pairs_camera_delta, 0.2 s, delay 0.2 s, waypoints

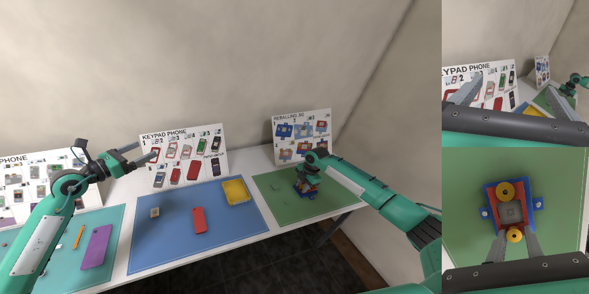R 406 202 805, 1 78 62, 28 60 -75, 31. L -270 9 559, 63 -43 65, 78 28 -57, 110. Base. Camera 1524, 0 -78 -63

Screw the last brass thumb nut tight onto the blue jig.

R: position x=+1 y=+0 z=+0 rotation rx=-0.1 ry=+0.4 rz=+0.6 grip=-13 | L: position x=-1 y=+0 z=+0 rotation rx=+0.1 ry=+0.0 rz=+0.0 | base forward=+0 left=+0 turn_left=+0.0
